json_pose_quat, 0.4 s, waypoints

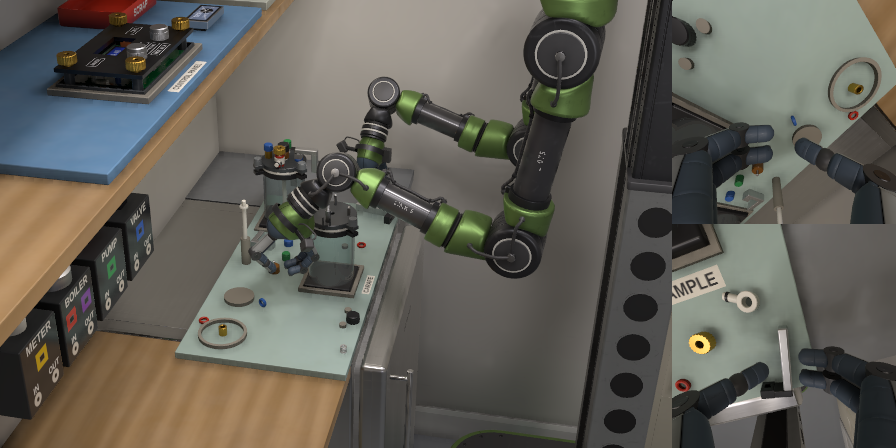R 463 -205 51, 0 0 -100, -20 -98 0, 28, tips 0 -23 129, 12 22 130, -12 22 130. L 561 220 100, 21 -1 -98, 82 55 17, 20, tips 0 19 129, 12 -18 130, -12 -18 131. Base. Camera 124 1795 1117, 18 -85 -49, -98 -21 0
{"right": {"position": [0.463, -0.205, 0.051], "rotation": [0.000, 0.995, -0.101, 0.002], "gripper": 0.028, "thumb": [0.000, -0.023, 0.129], "index": [0.012, 0.022, 0.130], "middle": [-0.012, 0.022, 0.130]}, "left": {"position": [0.561, 0.220, 0.100], "rotation": [0.095, 0.473, 0.875, 0.044], "gripper": 0.020, "thumb": [0.000, 0.019, 0.129], "index": [0.012, -0.018, 0.130], "middle": [-0.012, -0.018, 0.131]}, "base": [0.000, 0.000, 0.000]}

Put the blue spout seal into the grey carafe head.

{"right": {"position": [0.463, -0.205, 0.050]}, "left": {"position": [0.611, 0.200, 0.026], "rotation": [0.038, 0.656, 0.753, 0.039]}, "base": [0.000, 0.000, 0.001]}
